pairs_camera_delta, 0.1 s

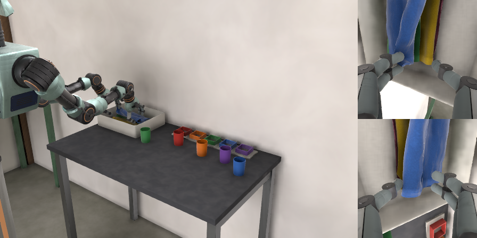R -231 -10 2031, 18 64 75, 53 -71 47, 48, tips 0 -33 145, 12 32 146, -12 31 147. L -375 -52 2133, 39 70 60, -53 71 -47, 47, tips 0 33 145, 12 -30 146, -12 -32 147. Base. Camera 844, -1 -92 -38

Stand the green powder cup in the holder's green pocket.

R: position x=+0 y=-9 z=-4 grip=-1 thumb thumb_x=+0 thumb_y=+0 thumb_z=+0 index index_x=+0 index_y=+0 index_z=+0 middle middle_x=+0 middle_y=+0 middle_z=+0 | L: position x=+0 y=-9 z=-4 rotation rx=-0.2 ry=+0.0 rz=+0.0 grip=-1 thumb thumb_x=+0 thumb_y=-1 thumb_z=+0 index index_x=+0 index_y=+0 index_z=+0 middle middle_x=+0 middle_y=+1 middle_z=+0 | base forward=+0 left=+0 turn_left=+0.0
